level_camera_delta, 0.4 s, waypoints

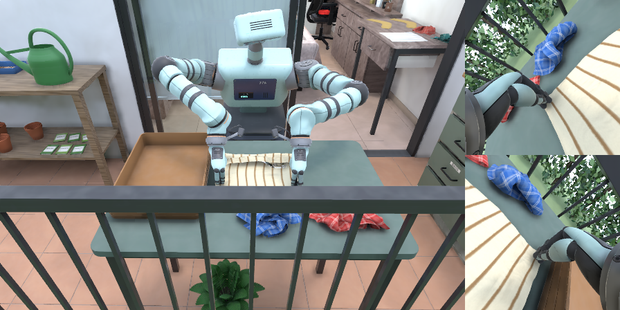R -50 623 711, 0 100 0, -3 0 -100, 0, tips 11 41 104, 18 39 104, 4 38 105. L 182 624 698, 0 100 0, 4 0 100, 0, tips 11 -45 103, 18 -40 105, 3 -38 104. Base. Camera 1468, -1 59 81, 100 2 0

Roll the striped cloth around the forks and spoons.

R501479508500500500500t501496501i500502501m500503501 L501479508500500500500t501506501i500499501m501496501 B500500500
